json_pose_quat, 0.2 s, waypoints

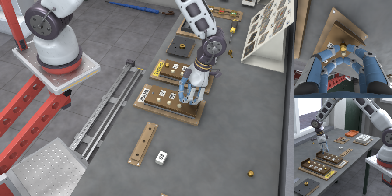R 500 -458 75, -21 12 -97, -50 -87 0, 14, tips 18 -15 147, 18 16 147, -18 7 144, -18 -7 144. Base. Camera -115 -864 830, 49 49 -72, 71 -70 1
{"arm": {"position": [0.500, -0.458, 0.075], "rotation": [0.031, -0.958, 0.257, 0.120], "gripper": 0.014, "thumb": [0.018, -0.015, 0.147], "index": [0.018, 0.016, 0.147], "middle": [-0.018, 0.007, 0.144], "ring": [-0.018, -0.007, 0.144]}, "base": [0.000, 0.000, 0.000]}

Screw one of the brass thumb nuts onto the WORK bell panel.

{"arm": {"position": [0.501, -0.459, 0.070], "gripper": 0.000, "thumb": [0.018, -0.008, 0.145], "index": [0.019, 0.007, 0.144], "middle": [-0.018, 0.006, 0.143], "ring": [-0.018, -0.006, 0.144]}}
